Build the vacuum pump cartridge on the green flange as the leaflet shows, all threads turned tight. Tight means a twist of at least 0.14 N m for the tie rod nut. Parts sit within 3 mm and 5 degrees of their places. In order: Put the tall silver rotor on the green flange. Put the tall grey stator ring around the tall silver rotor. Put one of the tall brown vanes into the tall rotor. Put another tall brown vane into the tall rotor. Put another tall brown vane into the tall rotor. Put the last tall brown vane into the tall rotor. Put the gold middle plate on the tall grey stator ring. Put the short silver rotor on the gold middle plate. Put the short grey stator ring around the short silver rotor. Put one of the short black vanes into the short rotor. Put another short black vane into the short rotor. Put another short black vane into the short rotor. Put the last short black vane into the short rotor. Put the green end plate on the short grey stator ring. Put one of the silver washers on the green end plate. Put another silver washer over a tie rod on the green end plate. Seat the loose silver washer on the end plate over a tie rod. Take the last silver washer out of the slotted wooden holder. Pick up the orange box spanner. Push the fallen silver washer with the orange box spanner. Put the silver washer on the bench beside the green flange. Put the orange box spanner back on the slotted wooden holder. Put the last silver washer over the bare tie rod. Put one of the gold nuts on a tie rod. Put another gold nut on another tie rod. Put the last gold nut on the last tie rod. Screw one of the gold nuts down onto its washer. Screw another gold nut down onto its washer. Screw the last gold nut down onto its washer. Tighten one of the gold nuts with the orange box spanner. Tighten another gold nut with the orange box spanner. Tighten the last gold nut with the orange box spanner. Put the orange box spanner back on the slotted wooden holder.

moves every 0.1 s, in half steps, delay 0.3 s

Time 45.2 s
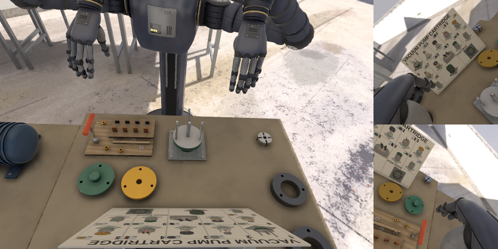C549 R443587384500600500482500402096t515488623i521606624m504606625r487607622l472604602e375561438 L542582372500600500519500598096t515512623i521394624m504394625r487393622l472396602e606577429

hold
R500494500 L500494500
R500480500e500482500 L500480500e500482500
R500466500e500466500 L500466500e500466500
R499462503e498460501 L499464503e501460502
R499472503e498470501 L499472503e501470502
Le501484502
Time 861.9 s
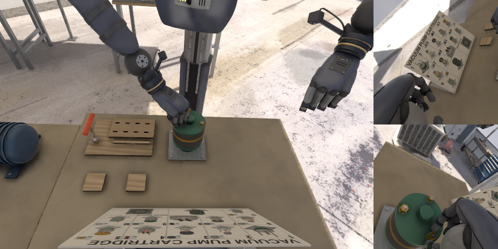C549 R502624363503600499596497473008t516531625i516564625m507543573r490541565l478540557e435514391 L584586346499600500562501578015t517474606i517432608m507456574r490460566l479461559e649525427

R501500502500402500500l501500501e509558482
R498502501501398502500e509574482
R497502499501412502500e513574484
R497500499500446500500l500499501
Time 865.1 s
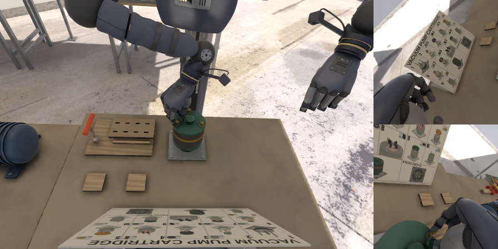C549 R503624363498600498427497432000t514536624i516558625m507545563r490542556l478542551e447550385 L584586346499600500562501578015t517474606i517432608m507456574r490460566l479461559e649525426

R500500500500498500500t501508498i501493498
R500498500500496500500t499500500i500501500r500499500
R498500501500484500500t500498500i500501500r501499500
R498500501500466500500t500497500i500502500e478476500
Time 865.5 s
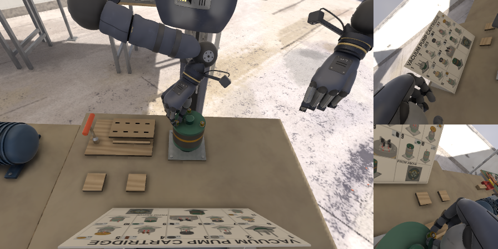C549 R503624364498600498427497432001t515536624i516558625m507545563r490543556l478542551e447550385 L584586346499600500562501578015t517474606i517432608m507456574r490460566l479461559e649525426

R499500498500440500500t500497500i500503500
R499500498502414499500e436468512
R498500501502398499500t500498500i499501500m500500502r500499502l500499502e404490526
R497498502499394498500m500499507r499499504l500499503e397496536
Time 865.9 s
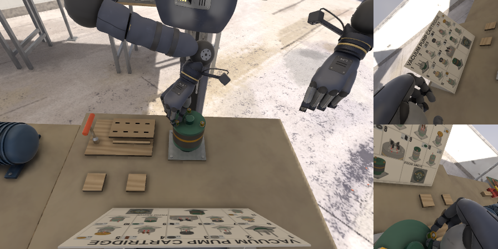C549 R503624363498600497441497419005t515533625i516561626m507545563r491542556l478542551e443546385 L584586347499600500562501578015t517474606i517432608m507456574r490460566l479461559e649525426

R497498499499394498500i499500500m499499508l501498505
R499498498499394498500m499500505r500499506l500499503e430452533
R500498500501400497500m499501503l501498503
R500500500502408499500m500500502r500500504l501499503e496422508
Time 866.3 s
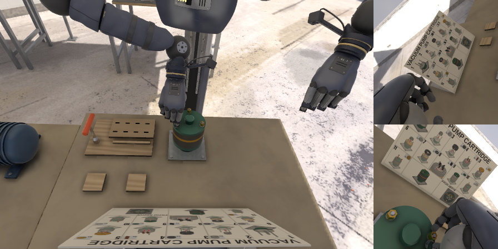C549 R502624363500600497523497403007t514531625i515563626m507543569r490541560l478541554e423542392 L583586347499600499562501578015t517474606i517432608m507456574r490460566l479461559e649525427

R501500497500414500500m500500502r500500502e542400491
R499498496499418498500m500500502r500500502l500500502
R499496496501422497500m500500502
R501496497501422497500l500500501e576454484
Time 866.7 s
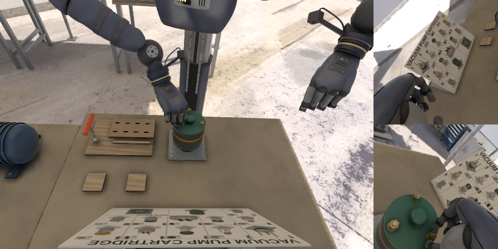C549 R502624364502600498581497442008t515531625i515563626m506544572r490540565l479539558e422525393 L584586347499600499562501578015t517474606i517432608m507456574r490460566l479461559e649525427

R500498500500420500500e549492486
R498502504501420502500e529520485
R499500503503412501500e518544483
R499500503503402501500e515566480
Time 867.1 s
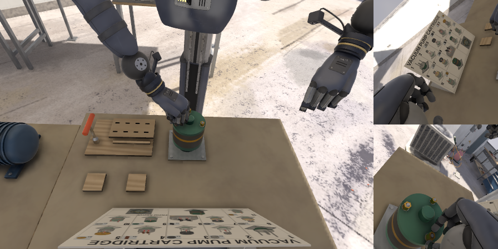C549 R503623363504600499600496491008t515531625i515563626m506544574r490540566l479539559e437514390 L584586347499600499562501578015t517474606i517432608m507456574r490460566l479461559e649525427

R498502501501406502500e510576483
R498500501501420502500e511572488
R497500499501450502500
R498500501
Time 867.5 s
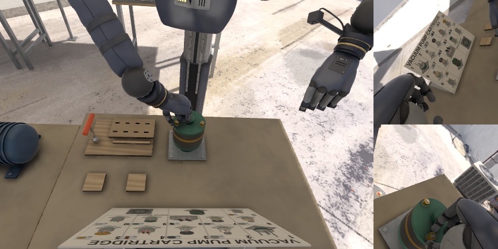C549 R502624364503600502578497563008t514531625i515563626m506544574r490540566l479539559e441527386 L584586346499600499562501578015t517474606i517432608m507456574r490460566l479461559e649525427

hold
R499500503500500500500
Rt500503500i500497500
R500500500500502500500t501506500i501494500e491508501
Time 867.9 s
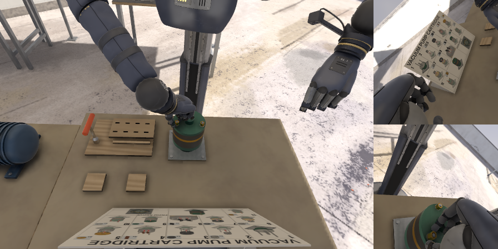C549 R502624364502600503562497578008t514531625i515563626m506544574r490540566l479539559e443532385 L584586347499600499562501578015t517474606i517432608m507456574r490460566l479461559e649525427

R500500500500504500500i501494500e487512502
R498500501500504500500t500505500i501494500
R498500501500506500500t501505498i501494498r500500499
R500500500500520500500t501512496i502488495m500500497r500500497l500500498
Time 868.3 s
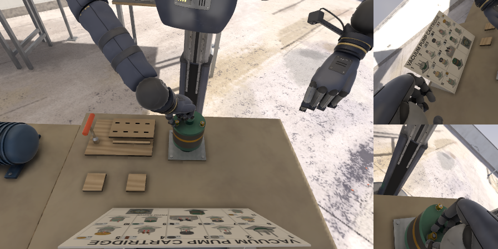C549 R502624364502600503563497578002t515534625i516560626m506544574r490540566l479539559e441534385 L584586346499600500562501578015t517474606i517432608m507456574r490460566l479461559e649525427

R500500500500538500500t502518493i503482492l501500497
R498500501499564498500i503483493m500500497r500500497
R497498499499590498500m500500497r500500497l501501497
R499498498500602500500m500500497r500500497
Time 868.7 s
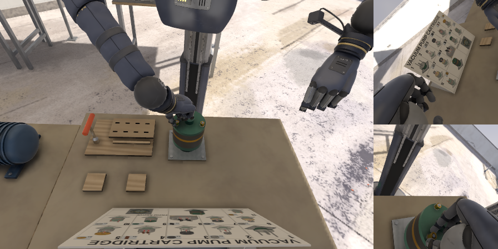C549 R502624364502600503574497567001t514535624i516558625m506544572r490540564l479539558e437532386 L584586346499600500562501578015t517474606i517432608m507456574r490460566l479461559e649525427

R500498500500604500500t504517494m500500497r500500497l500500498
R502498499499606498500m500500497r500500497l500500498
R503498498499606498500
R503498498500604500500m500500497r500501498l500501498e555444496
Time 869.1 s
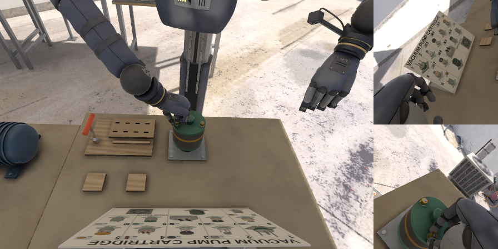C549 R502624364503600501599497510000t513536624i517558626m506544569r490540561l479540555e428523391 L584586347499600499562501578015t517474606i517432608m507456574r490460566l479461559e649525427

R502498496498606501500e545480491
R502498496497606502500t504518494m500500497r499501498e511524488
R502500499498604501500m500501498r499501499l500501499e489572483
R502500499500604500500e483610482
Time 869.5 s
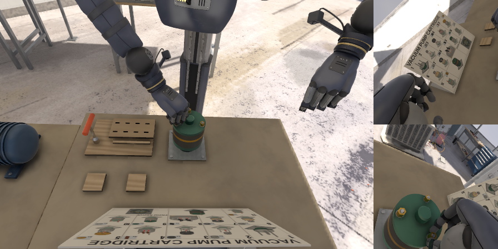C549 R503624363504600499569496428001t514535624i517557625m506544565r491541558l479540552e436513391 L584586347499600500562501578015t517474606i517432608m507456574r490460566l479461559e649525426

R502500499501604502500t505519493i501485494r500502499l500501499e494636485
R502500499501604502500e518646490
R500500500499604503500
R500500500499596503500e563560489
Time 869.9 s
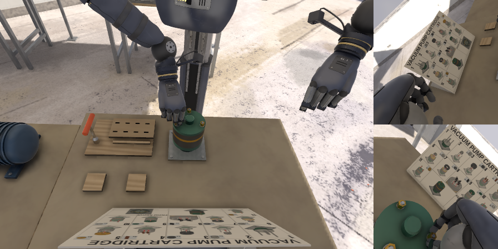C549 R503624363501600497497497400001t515535624i517557625m506545563r490542557l478542551e433535387 L584586346499600499562501578015t517474606i517432608m507456574r490460566l479461559e649525427

R500500500499580503500
R500498500498550501500
Re513504498
R500498500500502500500
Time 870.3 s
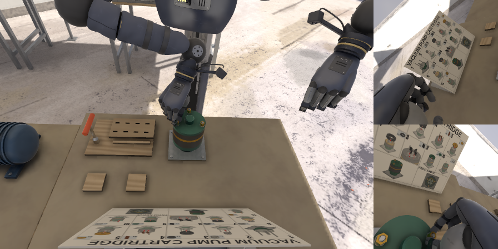C549 R503624363498600498438497422001t516536624i516558625m506545563r490543556l478542551e444552386 L584586346499600499562501578015t517474606i517432608m507456574r490460566l479461559e649525427

hold
Rt501515495i502485495
R500500500500498500500t501506498i501494498
R498500501500496500500t500499500i500501500
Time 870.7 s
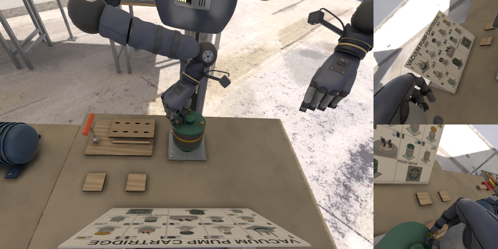C549 R503624364498600498427497432001t516536624i516558625m506545563r490543556l478542551e446553385 L584586347499600499562501578015t517474606i517432608m507456574r490460566l479461559e649525427

R498498501500480500500t501498500i500502500
R498500501500460500500t500497500i499503500
R499500498500432500500t500497500i500503500e455460504
R499500498500406500500
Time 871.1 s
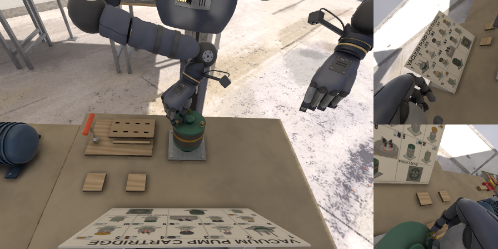C549 R503624364498600498429497430003t516534624i516560626m506545563r490543556l478542551e445552385 L584586347499600500562501578015t517474606i517432608m507456574r490460566l479461559e649525427

R498498501502394499500m500500502r500499502l500499501e407474527
R497500502502390499500
R497500499499390498500t499499500m500498504l500499504e419452533
R498498501499390498500m500499503r500497503
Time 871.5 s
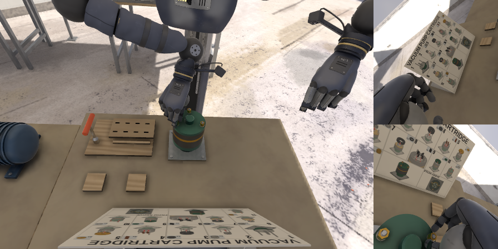C549 R503624363499600498489498401008t516531624i516563626m506545563r490543556l478542551e431545388 L584586347499600500562501578015t517474606i517432608m507456574r490460566l479461559e649525427

R500498500501396497500m500498505r500499506e475422517
R502500499501406497500m500500507l501498503e523406499
R502498499502414499500r500500504l501498503
R499498498500420500500r500500502l501499503
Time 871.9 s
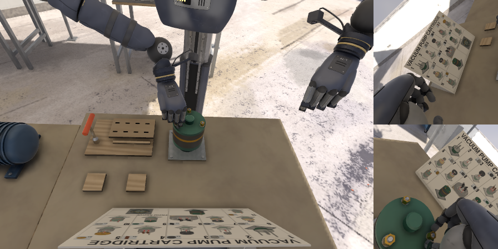C549 R502624364502600498565497424008t516530624i516564626m506543568r490540561l478541555e419532394 L583586347499600499562501578015t517474606i517432608m507456574r490460566l479461559e649525427

R499496496499426498500r500500502
R501498497501422497500m500500501l500500502e556480486
R500498500502406499500e535518484
R496502505502400503500l500500501e521546481
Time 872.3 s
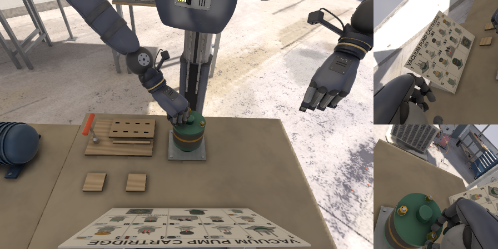C549 R502624363503600498595497469008t516530624i516564626m506543573r490540565l479539558e434514391 L584586347499600500562501578015t517474606i517432608m507456574r490460566l479461559e649525427

R495502503501410502500e510558483
R497502502501432502500e505556487
R498500501501466502500
R500498500500490500500
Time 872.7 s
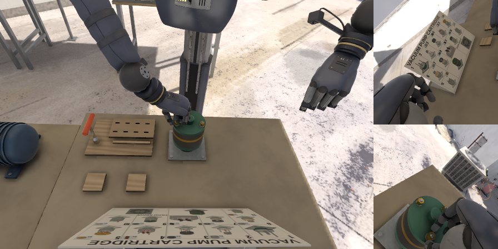C549 R502624363503600501590497544008t516530624i516564626m507543574r490540566l479539560e439522387 L584586346499600500562501578015t517474606i517432608m507456574r490460566l479461559e649525427

hold
hold
R500502500500502500500t499505500i500494500
R500502500500504500500e489506502
